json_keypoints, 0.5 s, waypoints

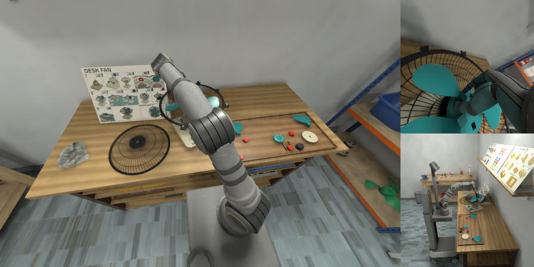R 553 125 194, -2 0 -100, 54 -84 -1, 15, tips 15 19 104, 14 57 106, 5 37 57. Base. Head -9 53. Camera 13 148 607, 60 -9 -79, -15 -99 0
{"arm": {"points": [555.5, 124.1, 313.7, 543.8, 139.2, 194.0, 562.8, 109.9, 193.5], "thumb": [14.7, 19.5, 104.3], "index": [14.3, 57.1, 105.8], "middle": [5.4, 36.8, 56.8]}, "base": [0.0, 0.0, 0.000], "head": [-0.148, 0.919]}

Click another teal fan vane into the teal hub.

{"arm": {"points": [555.0, 124.1, 328.5, 543.5, 139.0, 208.8, 562.0, 110.4, 208.3], "thumb": [13.5, 21.3, 104.3], "index": [12.3, 58.1, 104.8], "middle": [5.4, 36.9, 61.8]}}
